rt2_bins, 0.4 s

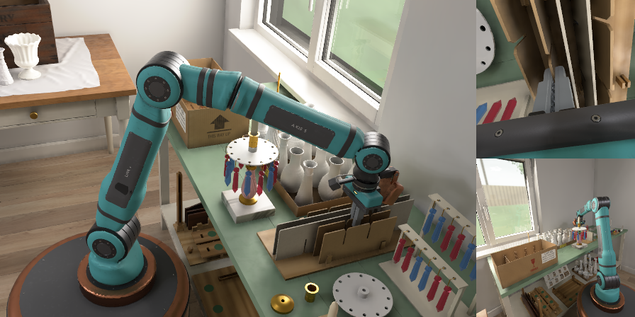R 583 -502 107, 0 0 -100, 17 98 0, 2. Base. Camera -269 -1169 962, 47 69 -55, 85 -53 6

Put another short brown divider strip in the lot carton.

0 128 128 156 128 128 128 254 128 128 128
